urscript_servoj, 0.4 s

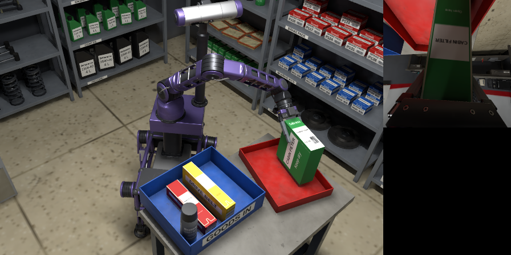R joints -46 43 55 99 81 -70 -66, 244 599 185, 71 38 -59, -47 88 1, 70. Torso joints 49. Camera 1466 238 1306, -74 -6 -67, -11 99 2
servoj([-0.7978, 0.7462, 0.9548, 1.7194, 1.4204, -1.2191, -1.1570])
rq_move(32)
set_torso([0.049])

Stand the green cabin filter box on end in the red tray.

servoj([-0.8156, 0.7697, 0.9292, 1.7407, 1.3776, -1.2240, -1.1003])
rq_move(67)
